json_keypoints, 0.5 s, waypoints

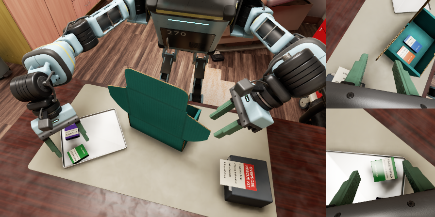R 759 -284 74, 27 33 -91, 77 -64 -1, 78. L 688 131 217, 13 -54 -83, -98 -22 -1, 46. Base. Camera 983 32 626, -61 -9 -79, -19 98 3
{"right": {"points": [726.9, -323.3, 182.9, 721.4, -252.5, 74.5, 796.4, -315.0, 73.8]}, "left": {"points": [672.3, 196.3, 316.7, 655.3, 124.0, 216.8, 719.9, 138.7, 217.2]}, "base": [0.0, 0.0, 0.000]}

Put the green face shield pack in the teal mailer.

{"right": {"points": [726.8, -323.5, 169.8, 724.1, -253.9, 61.5, 795.3, -314.7, 61.1]}, "left": {"points": [672.2, 196.4, 316.6, 655.1, 123.9, 216.9, 719.8, 138.5, 217.2]}, "base": [0.1, -0.1, 0.000]}
